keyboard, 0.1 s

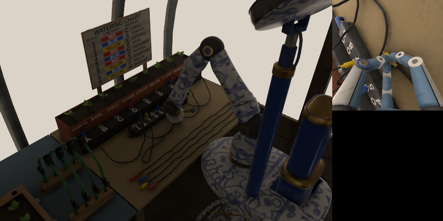R 46 1016 1231, 12 77 62, -38 62 -69, 4, tips 0 -6 146, 11 5 146, -12 5 146. Base. Camera 1037, -1 62 79, 100 1 0

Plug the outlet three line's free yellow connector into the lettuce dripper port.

> r2 s3 x4 index -1 -1 0 middle 1 0 0
